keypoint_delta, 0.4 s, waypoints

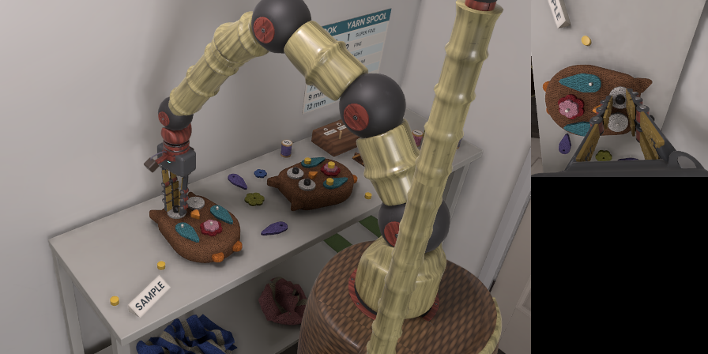R -159 997 1219, 0 100 0, -77 0 63, 27. Base. Camera 1085, 4 59 81, 100 -7 0

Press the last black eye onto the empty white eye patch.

R499496501504501496496501503 B500500500
